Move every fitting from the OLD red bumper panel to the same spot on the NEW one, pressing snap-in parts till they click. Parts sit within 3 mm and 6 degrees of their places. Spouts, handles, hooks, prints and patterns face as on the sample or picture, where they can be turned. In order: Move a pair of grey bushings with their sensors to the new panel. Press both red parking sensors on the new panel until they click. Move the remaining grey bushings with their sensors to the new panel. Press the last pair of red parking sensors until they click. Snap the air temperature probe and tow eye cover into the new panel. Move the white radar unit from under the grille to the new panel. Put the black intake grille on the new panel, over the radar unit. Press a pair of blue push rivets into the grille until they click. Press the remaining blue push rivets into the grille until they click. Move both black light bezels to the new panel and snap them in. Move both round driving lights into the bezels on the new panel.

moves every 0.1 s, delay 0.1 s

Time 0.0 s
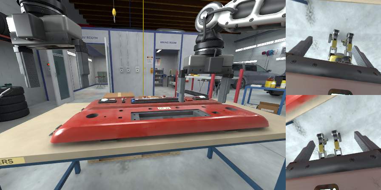C512 R545521322500600500600500495110e583484264 L453507305500600500600500496110e411481254 E503512

hold
R500498500 L500498500
R500494500e500494500 L500494500e500494500
R500488500e500487500 L500489500e499487500
R500483500e501482500 L500483500e499482500
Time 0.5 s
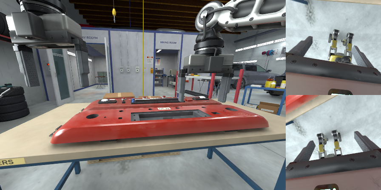C512 R545521322500600500600500495110e583484264 L453507305500600500600500496110e411481254 E503512

R500479500e500480500 L500478500e500480500
R500474500e498479500 L500474500e502478501
R500474500e498479500 L500475500e502478500
R500478500e499479500 L500478500e501479500
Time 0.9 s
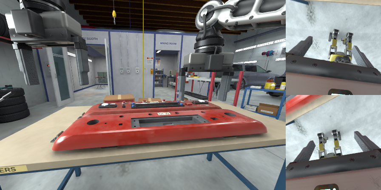C512 R545519322500600500600500495110e583484264 L453506305500600500600500496110e412481254 E503512

R500481500e500480500 L500480500e500480500
R500482500e501480500 L500482500e499480500
R500479500e500479500 L500480500e500479500
R500480500e500479500 L500480500e500479500
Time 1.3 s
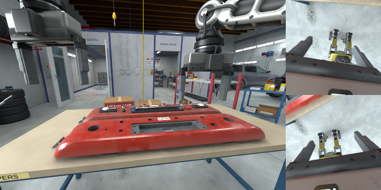C512 R545519322500600500600500495110e583485264 L453506305500600500600500496110e412482254 E503512

R500480500e500480500 L500480500e500480500
R500480500e500480500 L500480500e500480500
R500480500e500480500 L500480500e500480500
R500480500e500480500 L500480500e500480500
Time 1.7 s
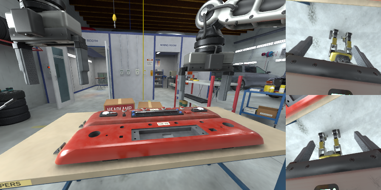C512 R545519322500600500600500495110e583484264 L453506305500600500600500496110e412481254 E503512

R500480500e500480500 L500480500e500480500
R500481500e500480500 L500480500e500480500
R500481500e500480500 L500481500e500480500
R500481500e501480500 L500482500e499480500
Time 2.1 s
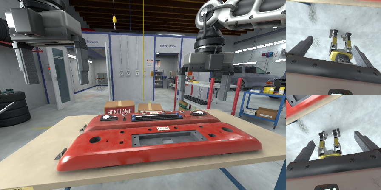C512 R545519322500600500600500495110e583484264 L453506305500600500600500496110e412481254 E503512

R500484500e502480500 L500485500e497481500
R500490500e502485500 L500490500e497486500
L500496500
hold
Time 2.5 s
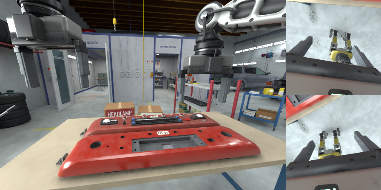C512 R545521322500600500600500495110e583485264 L453508305500600500600500495110e411481254 E503512

hold
hold
hold
E499509
E497532
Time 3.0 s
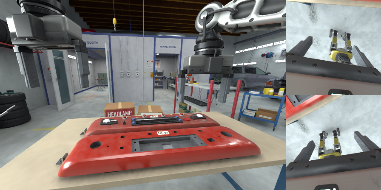C513 R545521322500600500600500495110e583484264 L453507305500600500600500496110e411481254 E503513

E495565
E492592
E491604
E492594
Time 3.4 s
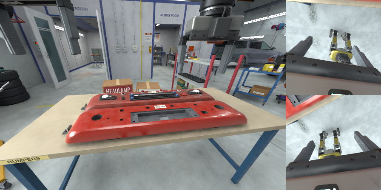C532 R543513325500600500600500498110e582476267 L451499305500600500600500498110e410473253 E501532

E495566
hold
hold
hold
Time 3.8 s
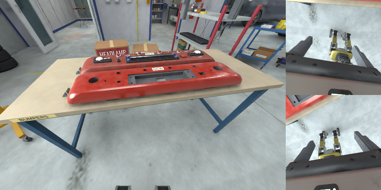C545 R541508327500600500600500499110e582471270 L450495307500600500600500500110e410468254 E500545

hold
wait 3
B502500496
B507500488
B513500477
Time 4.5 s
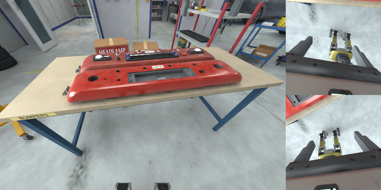C545 R541508327500600500600500500110e582471271 L450494307500600500600500500110e410468255 E500545

L501500502 B519499467
R501501501 B525499457
B530499448
R501500501 B535498440
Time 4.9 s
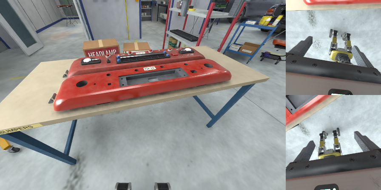C545 R541508327500600500600500500110e582471271 L450494307500600500600500500110e410468254 E500545

L501500501 B538498433
B541497428
R501500500 B543497425
L501500500 B544497423
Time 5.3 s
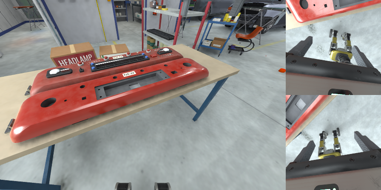C545 R541508327500600500600500499110e582471270 L450494307500600500600500500110e410468254 E500545

R501500500 B544497422
B543497423
B542497426
B540497430
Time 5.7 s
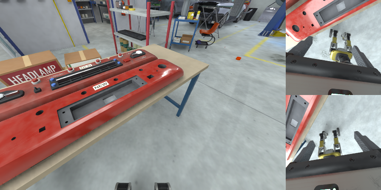C545 R542508327500600500600500499110e582471270 L450494307500600500600500500110e410468254 E500545

B537497436
B533498442
B528499450
L499500499 B523499459
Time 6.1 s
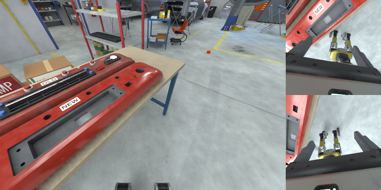C545 R542508327499600500600501500110e583471270 L450494307500600500600500500110e411468257 E500545

R499500499 B518499469
R499500499 B512500480
B505500490
R498499499 L498499498
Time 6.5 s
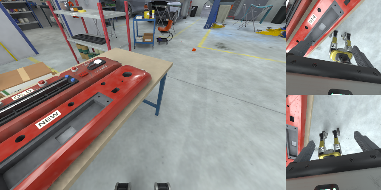C545 R541508327499600500600501500110e582471270 L450494307500600500600500500110e410468254 E500545

hold
hold
L500501501
hold
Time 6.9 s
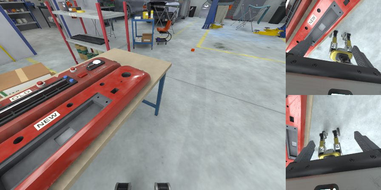C545 R541508327500600500600500500110e582471271 L450494307500600500600500500110e410468254 E500545

hold
hold
B501500503
B502500510
B505500520
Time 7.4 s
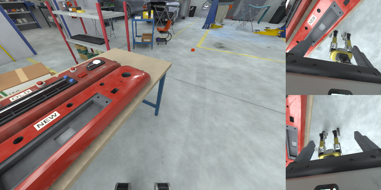C545 R541508327500600500600500500110e581471271 L450494307500600500600500500110e410468253 E500545

L499500500 B507500529
R499500501 B509500538
B511501546
R499500500 B514501553
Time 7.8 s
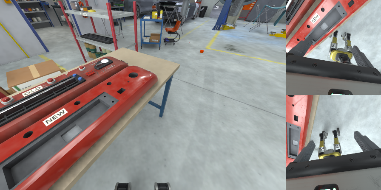C545 R541508328500600500600500499110e582471271 L450494307500600500600500500110e410468254 E500545

L499500500 B515501559
R499501501 B516501565
B517501571
B518501575
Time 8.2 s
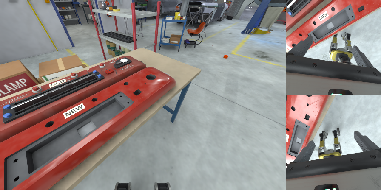C545 R541508328500600500600500500110e580471274 L450494306500600500600500500110e409468252 E500545

B519501577
B520501579
B520502580
L499500500 B519502580
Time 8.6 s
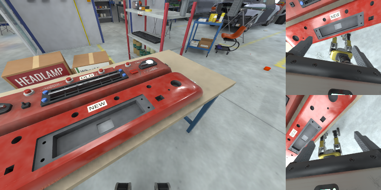C545 R541508328500600500600500500110e579471274 L450494306500600500600500500110e408468252 E500545

B519501578
B518501575
B518501571
B517501567
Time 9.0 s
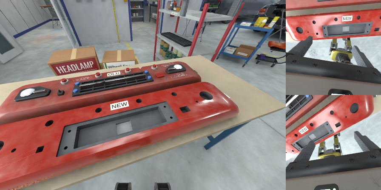C545 R541508328500600500600500500110e580471274 L449494306500600500600500500110e409468252 E500545

B515501561
B513501555
L501500499 B511501548
B510500540
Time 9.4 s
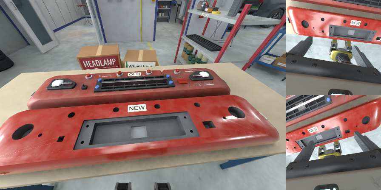C545 R541508328500600500600500500110e580471273 L449494306500600500600500500110e409468252 E500545

B508500531
B506500522
R501499499 L501500500 B503500512
R501499499
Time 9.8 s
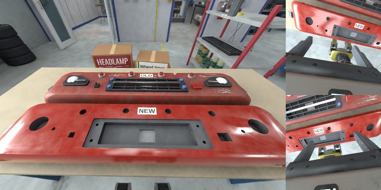C545 R541508328500600500600500500110e581471271 L450494306500600500600500500110e410468253 E500545

hold
hold
hold
R499506505500500500460 L499506506500500500460e497504507
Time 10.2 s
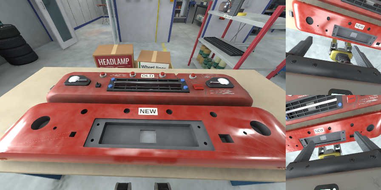C545 R541508327500600500600500500110e582471271 L450494307500600500600500500110e410468254 E500545

R498513512501500500460 L498513513500500500460e493510515
R496524522502500500460 L497523524501500500460e490516523
R494533530502501500473e495515522 L496531533501500500482e492517525
R493538534502501500500e495521527 L495535537501501500500e497514522
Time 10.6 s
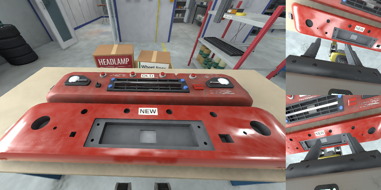C545 R540515334500600502600500499056e580475277 L449502314500600501600500500052e407474263 E500545

R493539535502500500500 L495536538502501500500
R493538534503500500500 L495536537
R493538534503501500500e490526526 L494537537502500500500
R493539535503501500500 L495537538
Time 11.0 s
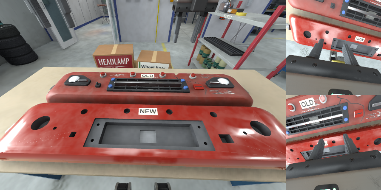C545 R537530348500600505600500499053e577482285 L447516329500600502600500499053e407478270 E500545

R493539535503500500500 L495536538502500500500e508513523
R493538535503500500500 L495536538502501500500e507518524
R493538534503501500500 L495536537e506524527
R493540534503501500500 L495537538502500500500e509524526
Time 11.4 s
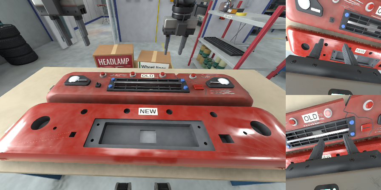C545 R534547363500600508600500498053e570494296 L445532345500600504600500498053e410486280 E500545

R494541531503500500500e477538518 L495537538502500500500e513522524
R496543523 L495536538502501500500e517523524
R498543515 L495536538
R498534508 L495537536502500500500
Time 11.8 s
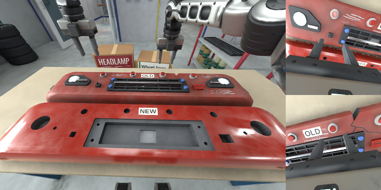C545 R532566376500599511600500497053e560510303 L443548362500600506600500497053e416496292 E500545

R499522503501500500500 L496539533502500500500
R500510501 L497542526
L498543518
L499534510501500500500
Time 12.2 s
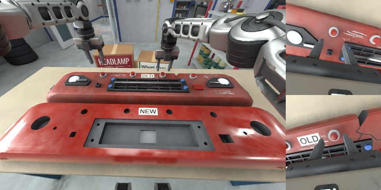C545 R531577378500599512600500497053e559516305 L441569377500600507600500497053e427514303 E500545

L500522504
L500509501
L500502499
hold
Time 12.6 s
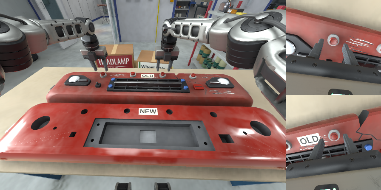C545 R531577378500599512600500497053e559516305 L440577379500600508600500497053e427517303 E500545

L500500500
R500501500 L500501501
R501507500 L501507500e501499499
R501514499500500499500 L501514500501501500500
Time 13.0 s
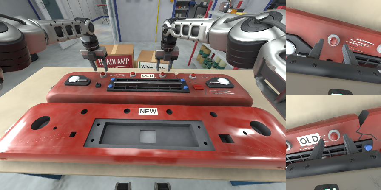C545 R531577378500599512600500497053e559517305 L440578379500600508600500497053e427517303 E500545

R501516499 L501515501
R500514500 L500514500
R500512500 L500512500
R500510500 L500510500
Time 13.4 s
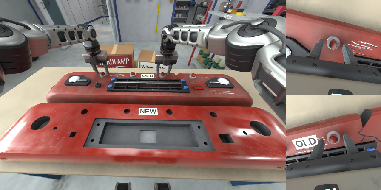C545 R531583378501599512600500497053e559519305 L441583379500600509600500496053e426519303 E500545

L500505500
hold
hold
hold
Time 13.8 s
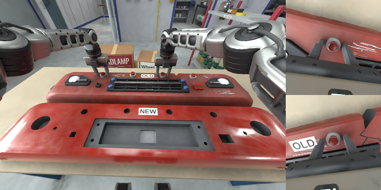C545 R531586378501599512600500497053e559520306 L441586379500600509600500496053e426520304 E500545

R500500500500500500460 L500500500500500500460
R500500500500500500460 L500500500500500500460
R500500500500500500462 L500500500500500500460
L500500500500500500490
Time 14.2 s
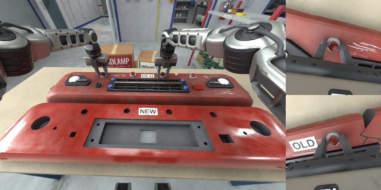C545 R531586378501599512600500497037e559520306 L441586379500600509600500496037e426520304 E500545

R500499500 L500499500500500500490
R500495500 L500495500500500500490
R500490500 L500490500
R500483500 L500483500
R500477499 L500478498
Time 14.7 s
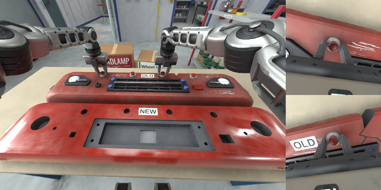C545 R531582378501599512600499497037e559518305 L441582379500600509600500496037e426519303 E500545

R500472491 L500473491
R499473481 L499473482
R500482469 L498482469
R499494459 L499494458
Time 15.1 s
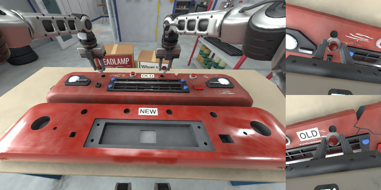C545 R531572372501599513600499497037e564511303 L441572373500600510600500496037e421512300 E500545

R499500452 L499500452
R498501448e529475481 L499500449
R498501446e524477481 L499500447
R499501446e521481481 L499501446e466502470
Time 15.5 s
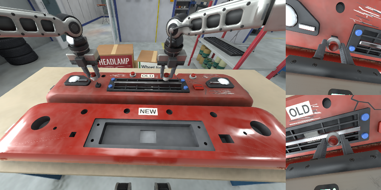C545 R530572348501599513600500497037e581497294 L440572349500599510600500497037e400503285 E500545

R499501447499500500500e519484482 L499501446
R498500447e516485483 L499501447
R498501447e513485483 L499501447
R499502448e510487484 L499501448499499500500
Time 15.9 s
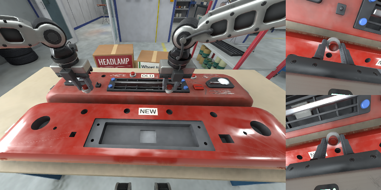C545 R530571328500599513600500497037e587492288 L439572329500599510600500497037e390505275 E500545

R499509458 L499509457e481515478
R499520471 L499520471499500500500e486521488
R499523485 L499523485
R500518495e501510508 L500517495
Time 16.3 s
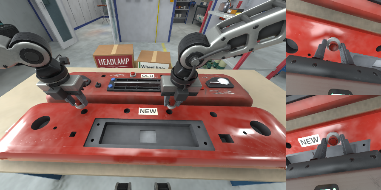C545 R529578311501599512600500497037e589489285 L439578312501600510600500497037e381512265 E500545

R500509499e503509506 L500509499
hold
L500501500
R500500500
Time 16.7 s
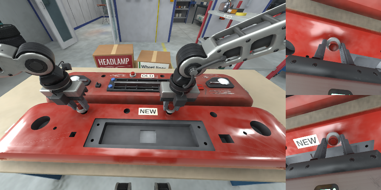C545 R529581311501599512600500497037e590491286 L439581312500600509600500497037e381512265 E500545

hold
R500502500 L500502500
R500504500 L500504500
R500508500 L500507500
R500511500e501509505 L500510500
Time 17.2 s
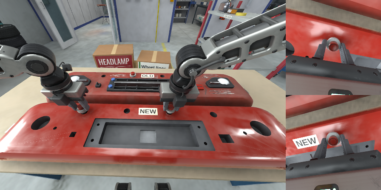C545 R529582311501599512600500497037e589492287 L439582312500600509600500497037e381513266 E500545

R500512500e504512506 L500512500
R500514500e503514507 L500514500
R500511500 L500512500
hold
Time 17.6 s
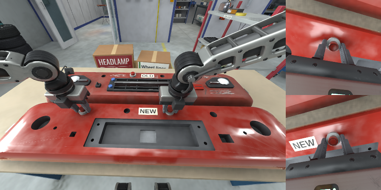C545 R529585311501599513600500497037e590496289 L439586312500600510600500497037e381514267 E500545

hold
R500505500 L500504500
R500502500499501500516 L500502500499500500516
hold
L500500500
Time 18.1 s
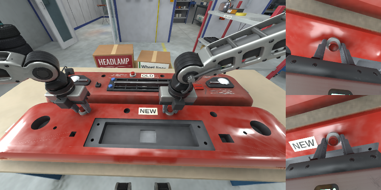C545 R529586311501599512600500496053e590496289 L439586312500600509600500497053e381514267 E500545

R500499500
R500498501 L500498500
R500492502 L500493502
R500486504 L500487503
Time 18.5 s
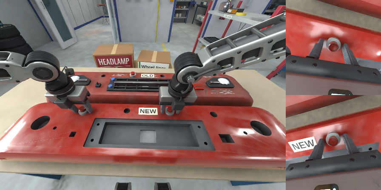C545 R529585311501599512600500496053e590496289 L439585312500600509600500497053e381514266 E500545

R500484504 L500483504
R501485504 L500484504
R500491502 L500491502
R500497501 L500497501
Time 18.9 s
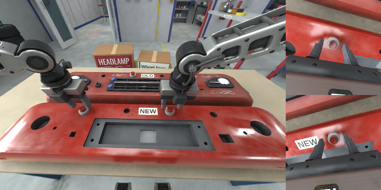C545 R529579313501599512600500496053e592494287 L439579313500600509600500497053e381512266 E500545

hold
R500500500500500500460 L500500500500501500460
R500501500500500500460 L500500500500500500460
R500501500500500500460 L500500500500500500468
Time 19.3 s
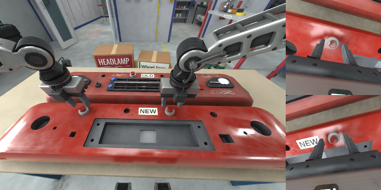C545 R529578313501599512600500496026e592494287 L439578314500600509600500497017e381512266 E500545

hold
R500500500
hold
R500501500 L500501500
R500505500 L500506500
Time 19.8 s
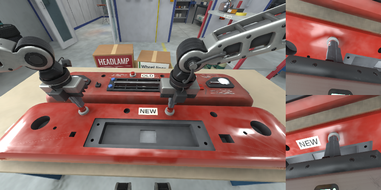C545 R529578313501599512600500496000e592494287 L439578314500600509600500497000e382512266 E500545

R500509500 L500510500
R500507500 L500507499
hold
hold
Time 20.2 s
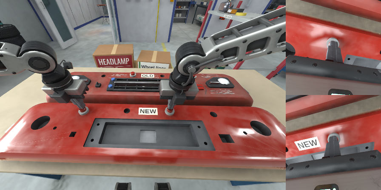C545 R529581313501599512600500496000e591495288 L439581314500600509600500497000e382513267 E500545

R500506500 L501506500
R500510500 L501510500
R500515500 L500514500
R500518500 L500518500
